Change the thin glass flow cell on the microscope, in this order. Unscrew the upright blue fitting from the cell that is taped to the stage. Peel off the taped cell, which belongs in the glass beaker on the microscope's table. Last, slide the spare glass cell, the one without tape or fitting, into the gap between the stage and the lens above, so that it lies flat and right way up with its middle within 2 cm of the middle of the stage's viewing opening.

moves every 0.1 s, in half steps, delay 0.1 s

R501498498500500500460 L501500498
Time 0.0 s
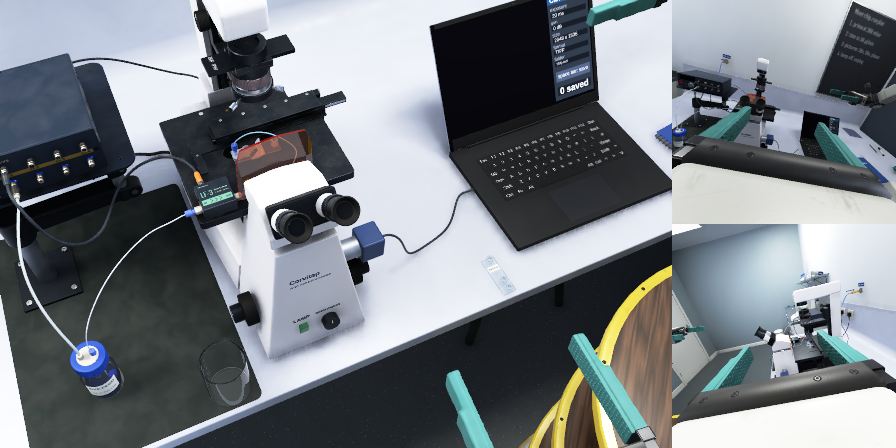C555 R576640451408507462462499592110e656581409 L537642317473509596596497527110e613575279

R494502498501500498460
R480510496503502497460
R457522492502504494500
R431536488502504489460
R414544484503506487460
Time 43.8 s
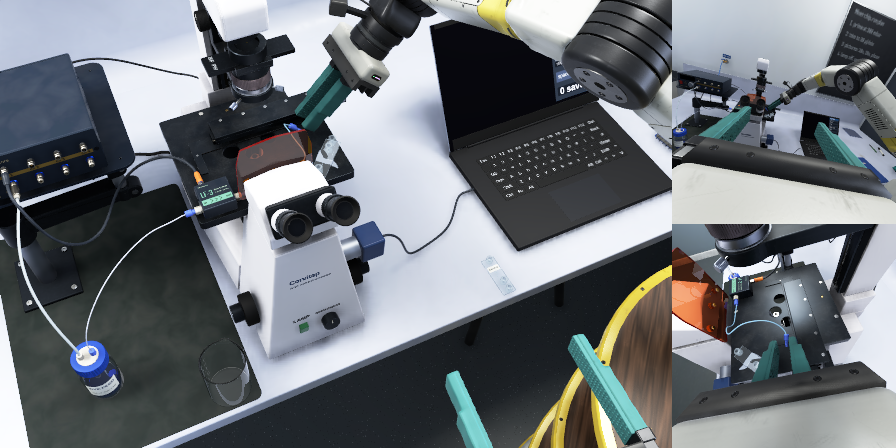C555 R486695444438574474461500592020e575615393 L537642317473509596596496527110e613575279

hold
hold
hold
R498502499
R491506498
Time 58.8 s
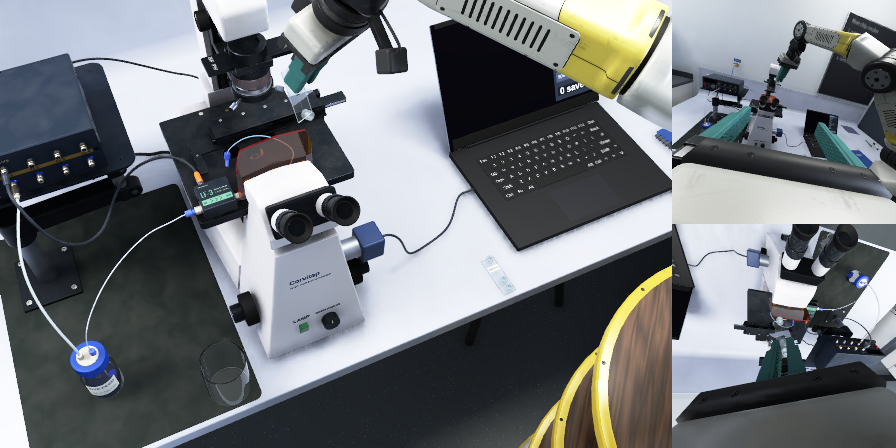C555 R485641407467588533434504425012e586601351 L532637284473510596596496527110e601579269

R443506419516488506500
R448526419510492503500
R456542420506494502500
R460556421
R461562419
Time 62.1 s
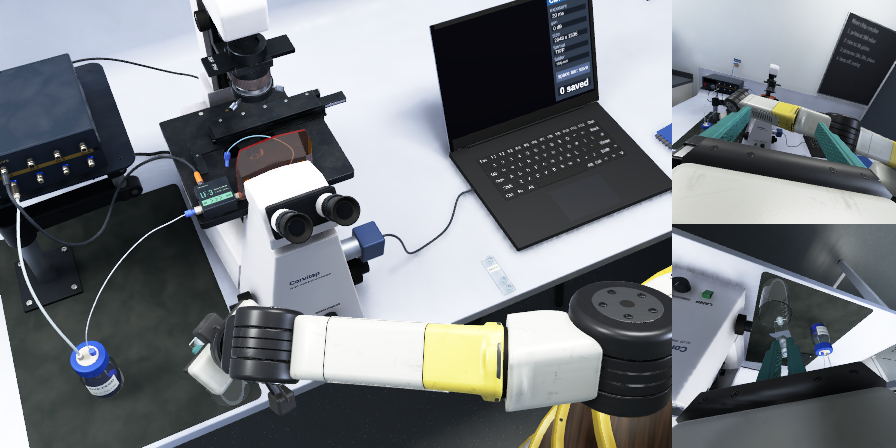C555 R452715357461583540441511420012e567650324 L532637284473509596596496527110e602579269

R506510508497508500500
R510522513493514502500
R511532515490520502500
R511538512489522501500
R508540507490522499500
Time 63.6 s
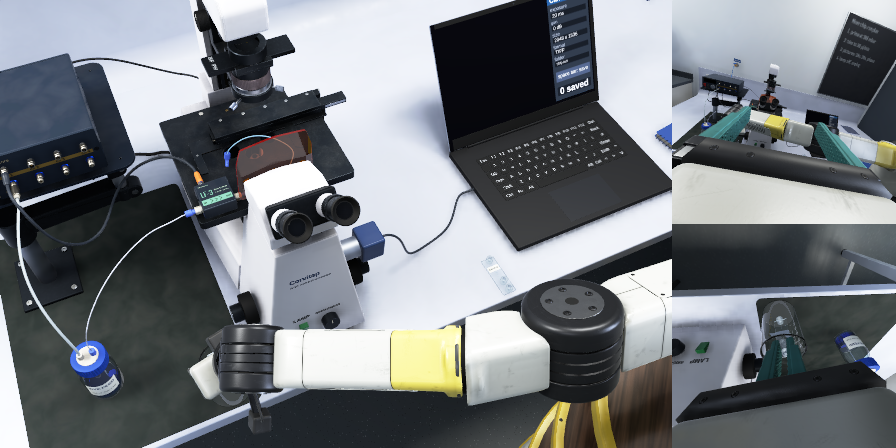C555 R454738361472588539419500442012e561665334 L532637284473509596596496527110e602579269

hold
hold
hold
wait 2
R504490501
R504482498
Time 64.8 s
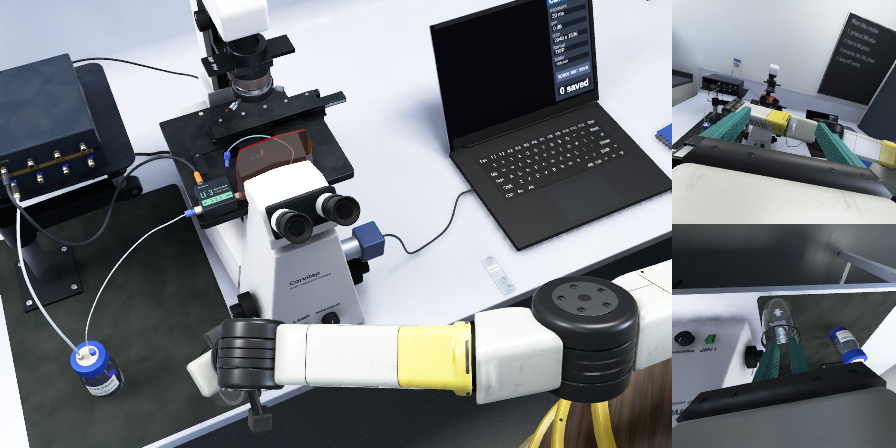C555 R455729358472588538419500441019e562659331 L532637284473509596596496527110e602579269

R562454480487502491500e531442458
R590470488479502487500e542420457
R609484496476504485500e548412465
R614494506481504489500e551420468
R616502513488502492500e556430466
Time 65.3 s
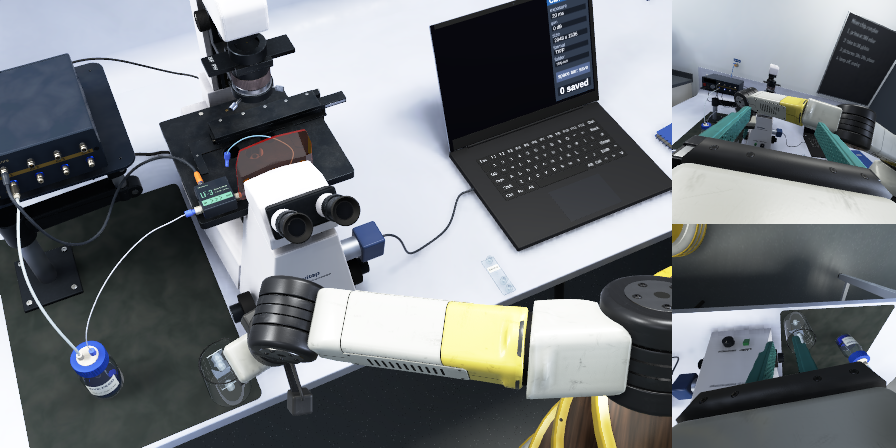C555 R474718353481595525418498443031e573639320 L532637284474509596596496527110e602579269

R615510517
R612514523
R610516529498502496500
R607516532497502495500e541454495
R605516537492502493500e528452513
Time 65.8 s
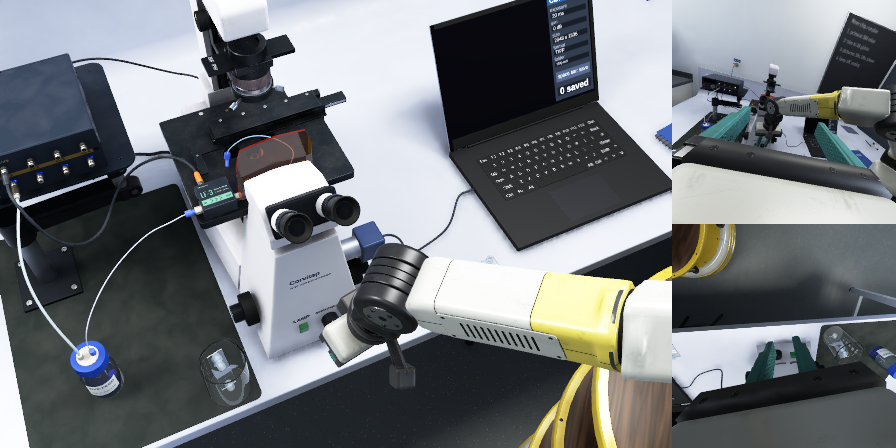C555 R505721358484597519417498444031e590620312 L532637284474509596596496527110e602579269

R600516544487502491500e513450540
R595518555479502487500e492452567
R590518561475504483500
R587518567470504480500
R585518570467504480500
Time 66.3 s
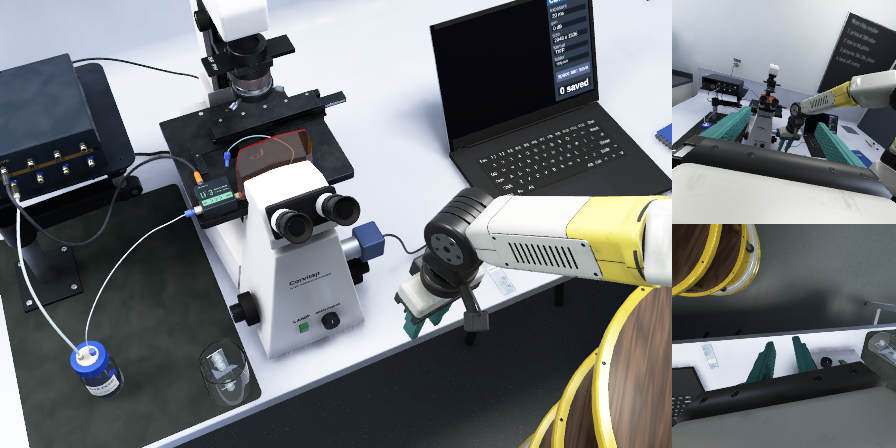C555 R531726371494600504416497446031e592606326 L532637284474509596596496527110e602579269

R579520573464506480500e449500614
R574520574464506477500
R564526579463506476500
R556528582460506476500
R546532587458506475500e433588643
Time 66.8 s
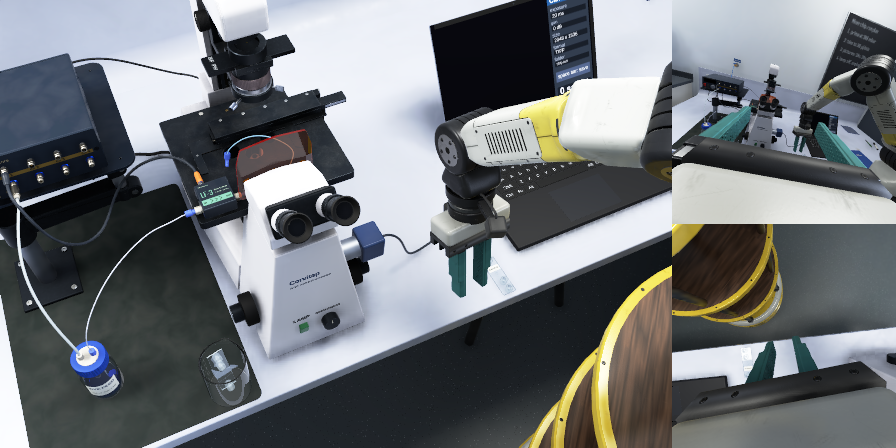C555 R552733391513595471413497452031e578607359 L532637284473509596596496527110e602579269

R539534589457506473500e440610644
R536536584461506477500e459614636
R531536577469504484500e478602618
R524530558482502490500
R515524534
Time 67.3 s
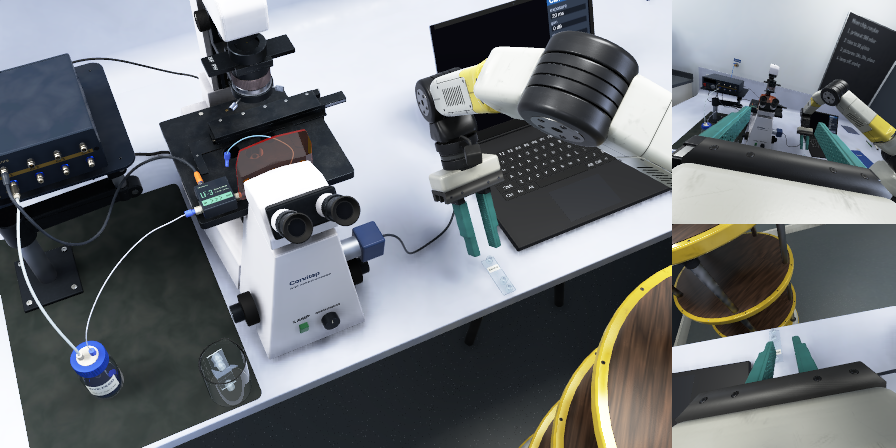C555 R562742415530572438410500457031e566633396 L532637284473510596596496527110e602579269

R508512515
hold
hold
hold
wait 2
R500500500
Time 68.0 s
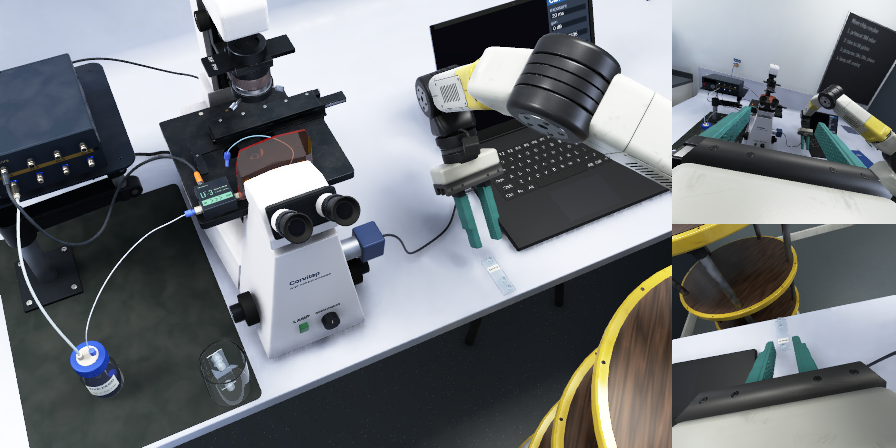C555 R564746419531570436410500457031e566638401 L532637284474510596596496527110e602579269

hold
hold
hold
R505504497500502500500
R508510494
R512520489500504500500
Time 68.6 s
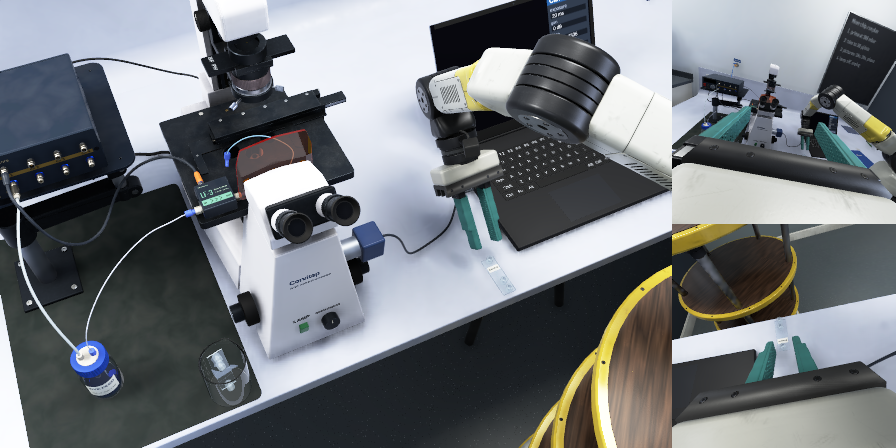C555 R564746419530570436409500458031e565639401 L532637284473510596596496527110e602579269

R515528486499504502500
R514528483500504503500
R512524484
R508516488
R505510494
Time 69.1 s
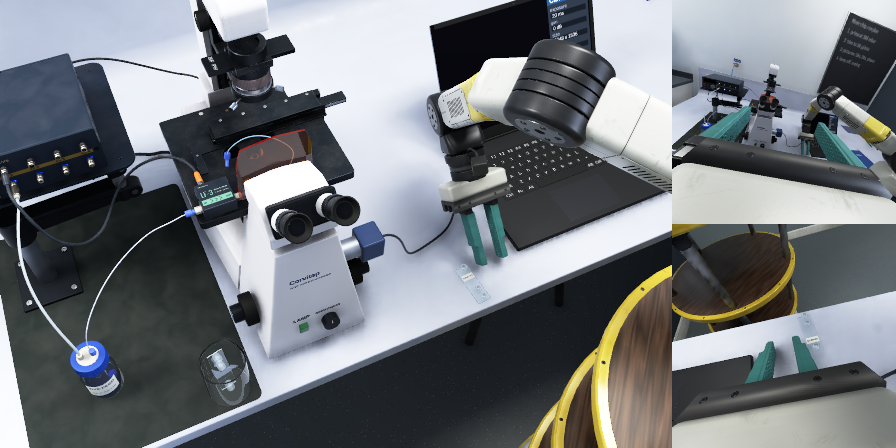C555 R567753415528571435408499460031e565640401 L532637284473510596596496527110e602579269

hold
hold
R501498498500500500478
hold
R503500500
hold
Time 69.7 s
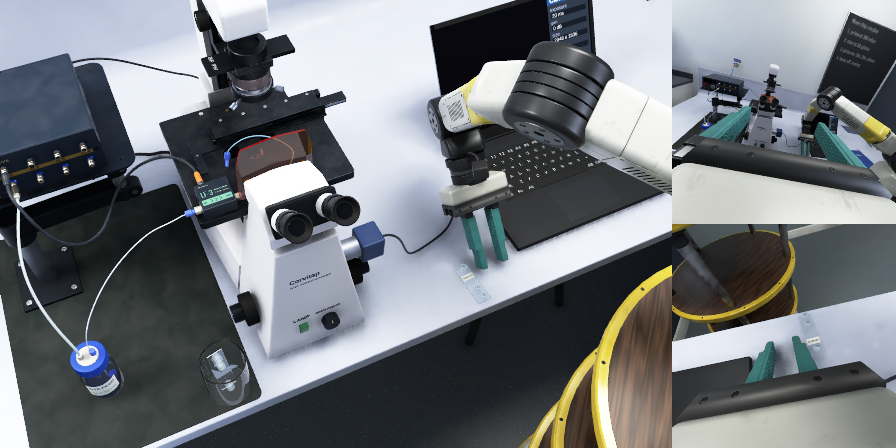C555 R568754414528571435408500460031e564641401 L532637284473510596596496527110e602579269

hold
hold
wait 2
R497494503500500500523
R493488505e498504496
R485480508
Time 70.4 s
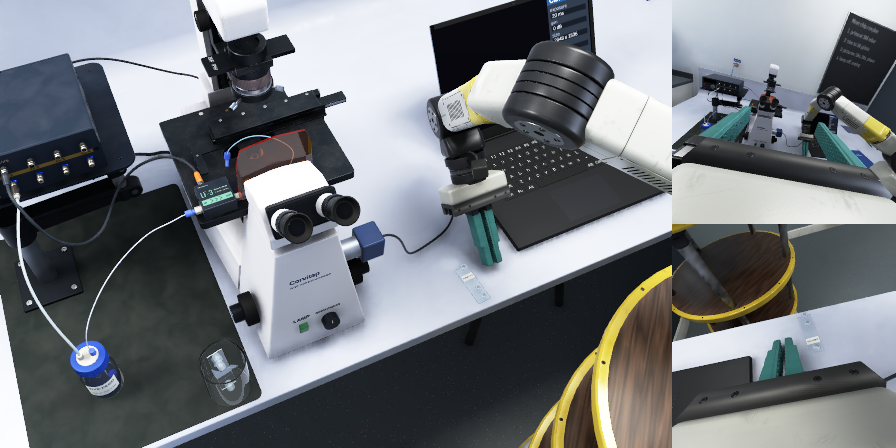C555 R567754414528571435408500460007e565641401 L532637284473510596596496527110e602579269

R477474509
R469476502500498500500
R463484497500496500500
R463490494498494499500
R466494494500494500500
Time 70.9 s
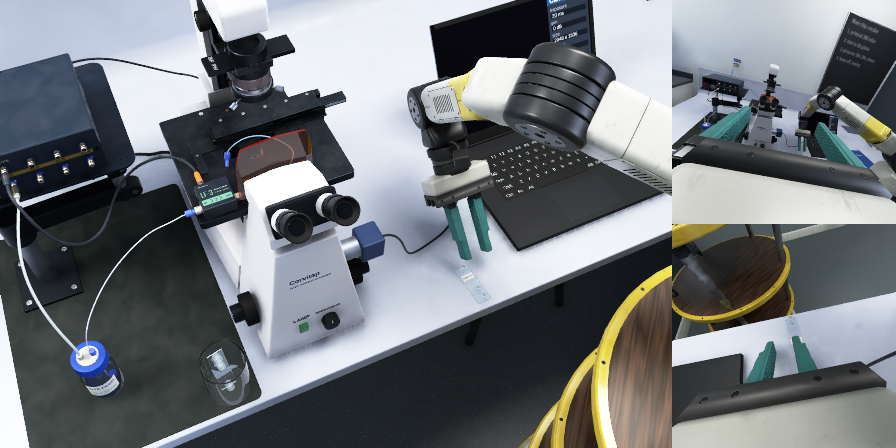C555 R559748415530571436409500458030e564640400 L532637284473510596596496527110e602579269

R475498495500496500500
R487498497
R496498499
hold
hold
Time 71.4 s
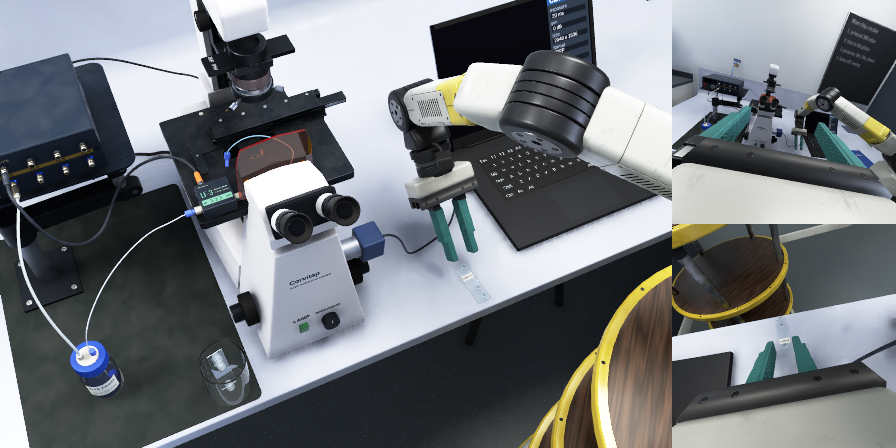C555 R554748414532570436410500456030e563642399 L532637284473510596596496527110e602579269

R503504497
R504510493
R508518488500498500500
R509522487e492514488
R509520487
R508516488
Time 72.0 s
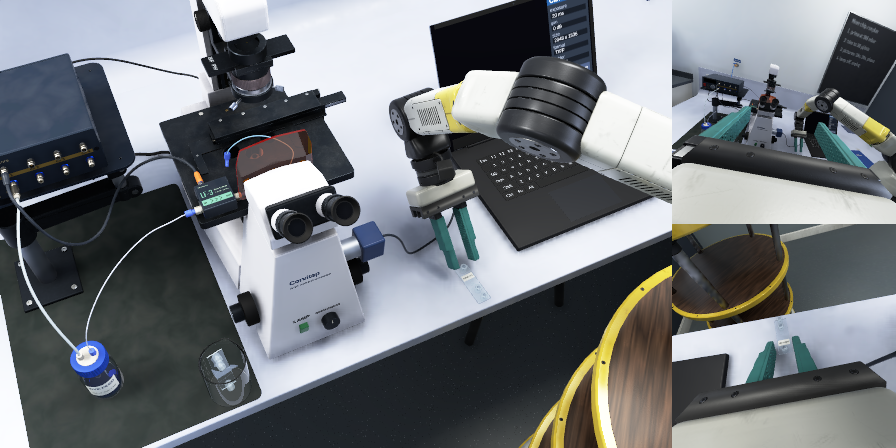C555 R554752412532570437411500455030e562644397 L532637284473510596596496527110e602579269

R507510492
R504506495
hold
R503500500
R503498500500500503479
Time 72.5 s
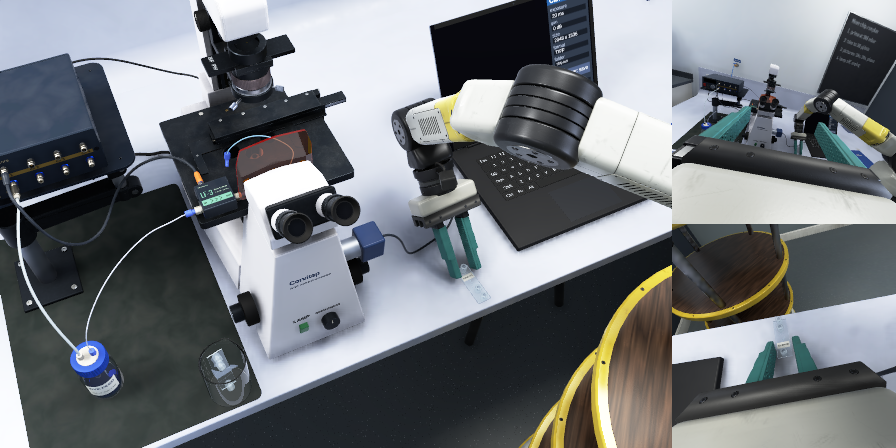C555 R555755410532570437411500455030e562645396 L532637284473510596596496527110e602579269

R502498501
R502498501500500500500
hold
hold
hold
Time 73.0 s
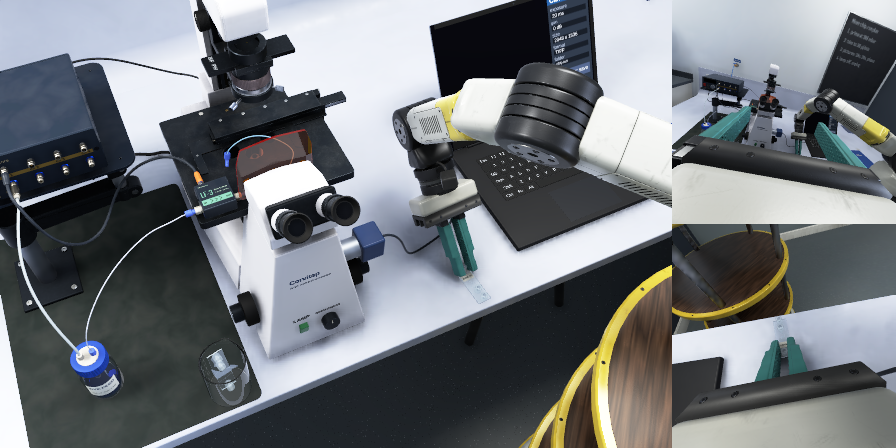C555 R555754410532571437411500455012e562644396 L532637284473510596596496527110e602579269

hold
R503500500500500500497
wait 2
R502492501500500500497
R502482501500500500497
R503470500
R503462500
R502466501
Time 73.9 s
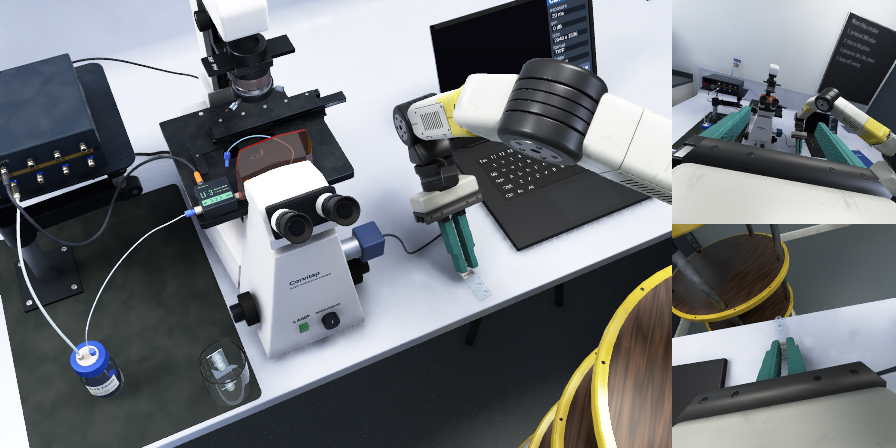C555 R556751410532571437411500455012e562642396 L532637284473510596596496527110e602579269

R503478500
R503490500
hold
R502498501
hold
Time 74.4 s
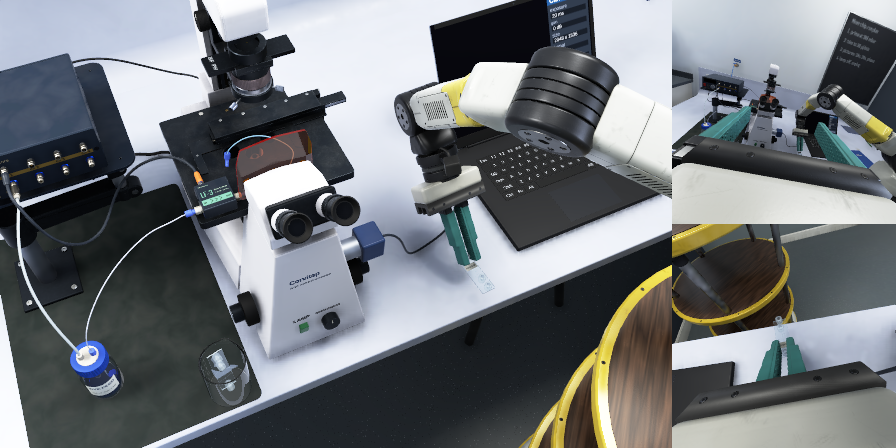C555 R556746410532571437411500455012e564638395 L532637284473510596596496527110e602579269

hold
hold
R497488503500508500500
R489474509500518500500e505492507
R482452518500532500500
R471434525500546500500
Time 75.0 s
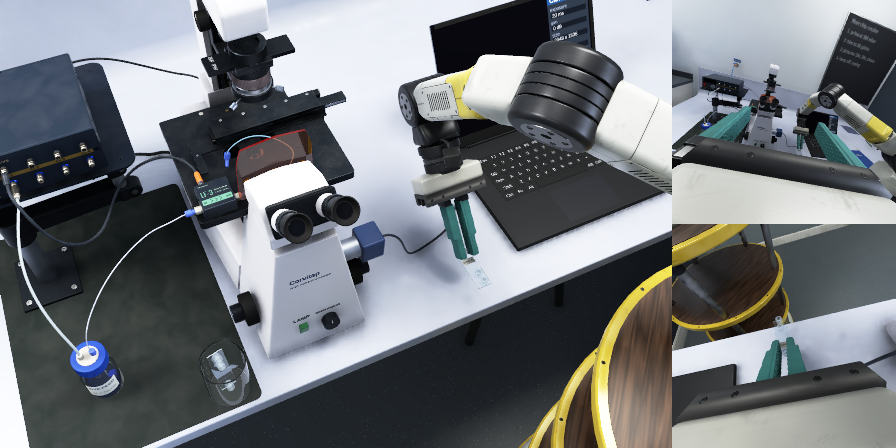C555 R554742411526571434407500464012e564636396 L532637284473510596596496527110e602579269

R465422531500552500500
R464418535499554502500
R460414537499550502500e531452513
R459412541500548500500e529458506
R458412543500544500500e530458505
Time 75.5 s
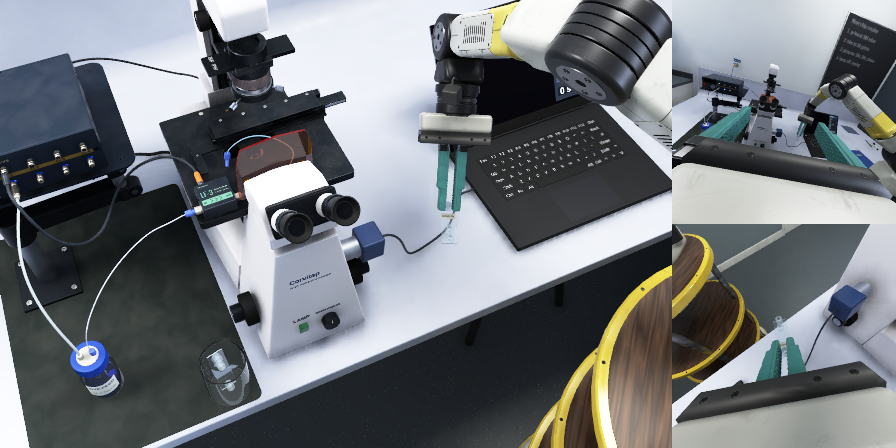C555 R543720421492571430401500512012e573622401 L532636284473510596596496527110e602579269

R458410546499542502500e529462506
R455412546499540502500
R452420546500540500500
R445432542500542500500
R438448539499544502500
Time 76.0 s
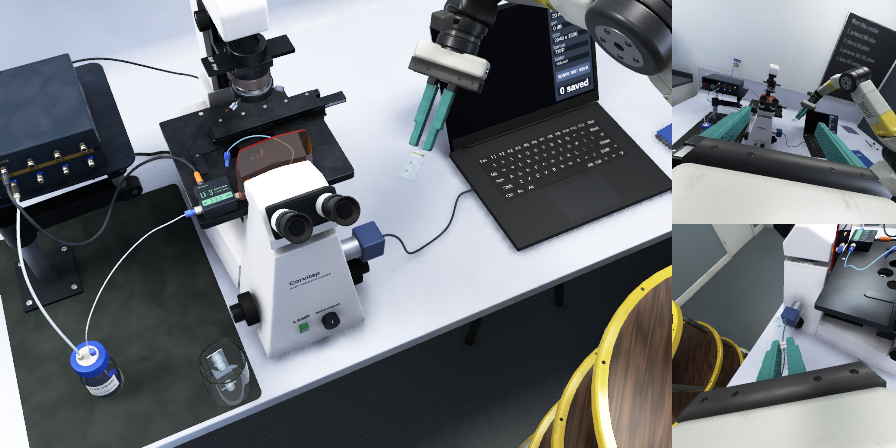C555 R530696434465571439413500550012e582611401 L532636284474510596596496527110e602579269

R429466537499546502500e500494484
R422480533500548500500e491500477
R420492529500548500500e487504473
R421498524500544503500e484508473
R427506514502534501500e480514477
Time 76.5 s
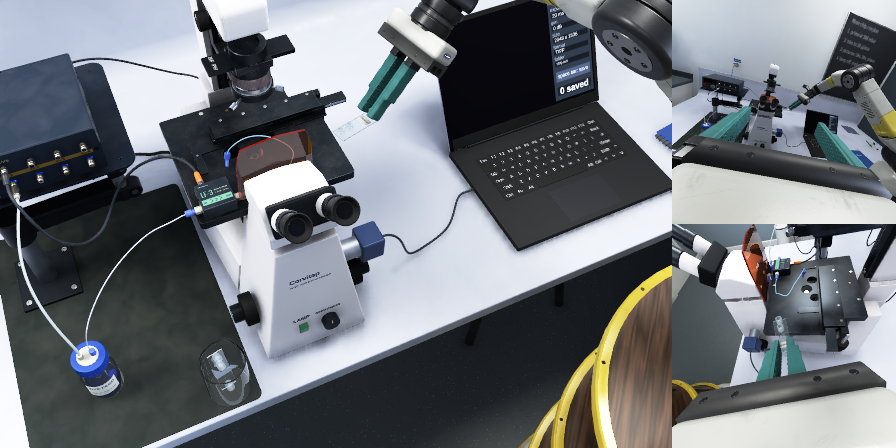C555 R508690443442571459443501582012e582608397 L532637284473510596596496527110e602579269

R434510504502524501500e476520482
R440514499502516501500
R450514497500510500500
R466510497500506500500
R480506499502504501500
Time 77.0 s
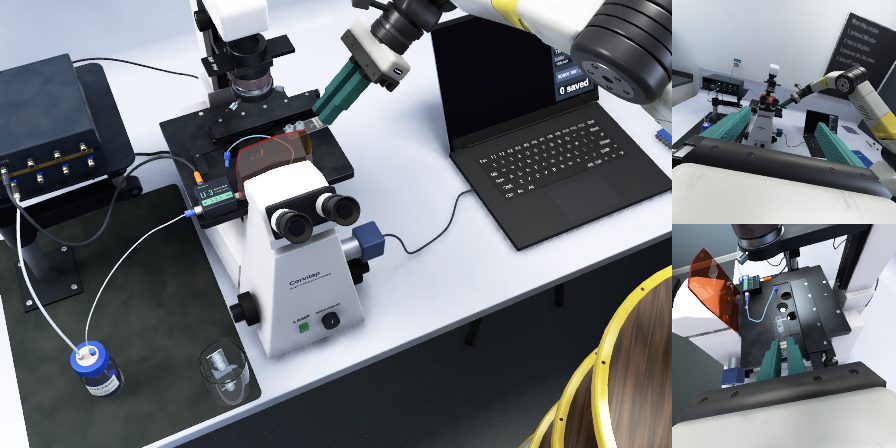C555 R491693444436571470459501591012e577613392 L532637284473510596596496527110e602579269

R492502501
R500500500
hold
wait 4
R503498503
hold
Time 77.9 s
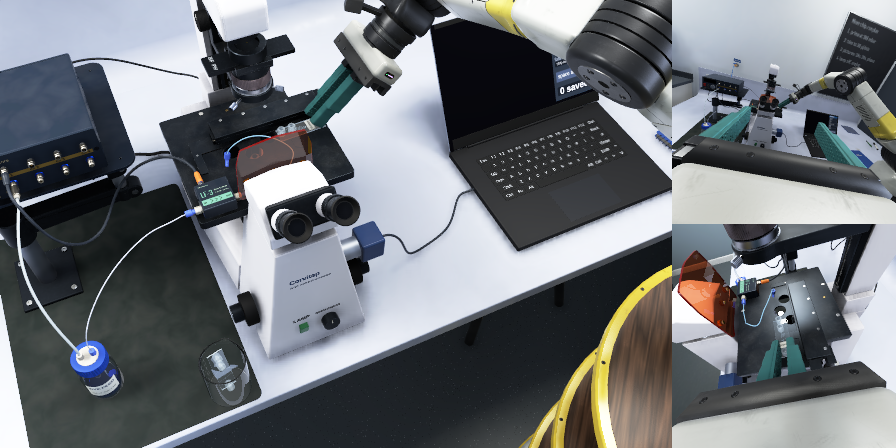C555 R489693443435571471460500591012e575614392 L532637284473510596596496527110e602579269

R504500501
hold
R503498500
R498498499
R494500498
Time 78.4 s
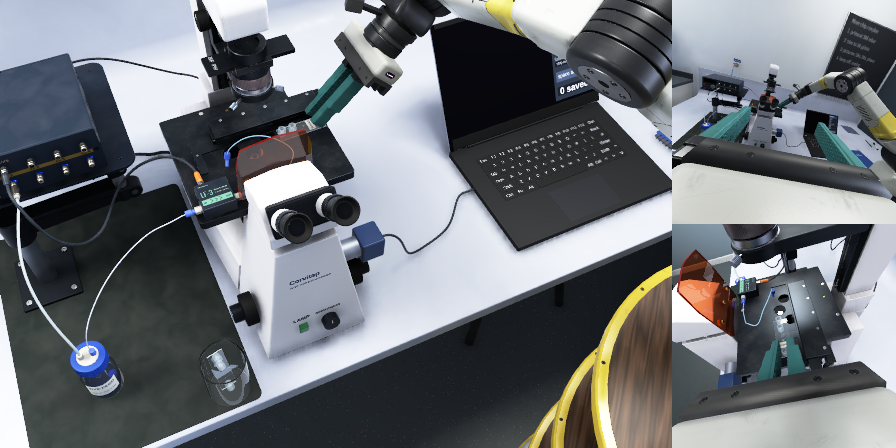C555 R489693444435571471460500592012e576614392 L532637284473510596596496527110e602579269

R485502493
R475502489
R468504485
R463504484499502502500
R466504484e482524493
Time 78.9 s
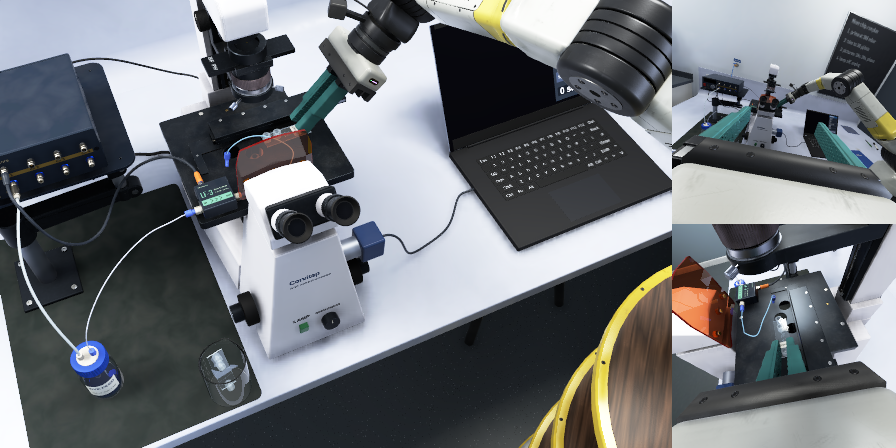C555 R482695441435571471460500592012e574617391 L532637284473510596596496527110e602579269

R471504488
R477504490502500501500
R481506492
R484504491
R485504493
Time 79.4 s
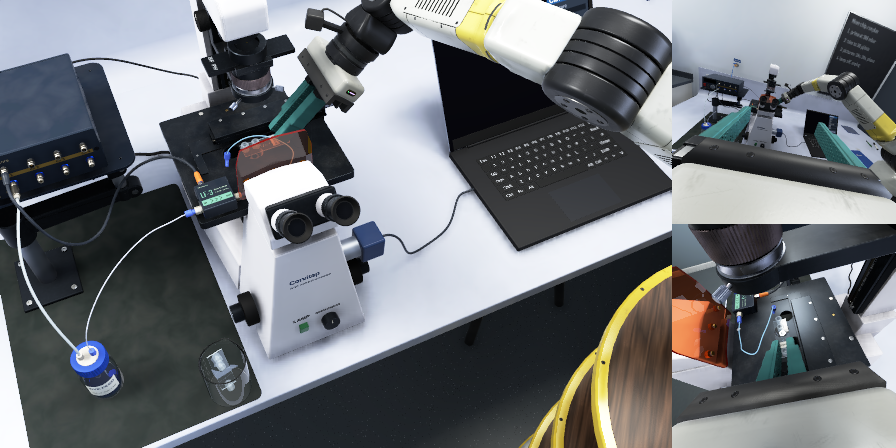C555 R475696438435571472460500592012e570621390 L532637284473510596596496527110e602579269

R490506494
R495504496
R500502500500500500506
hold
hold
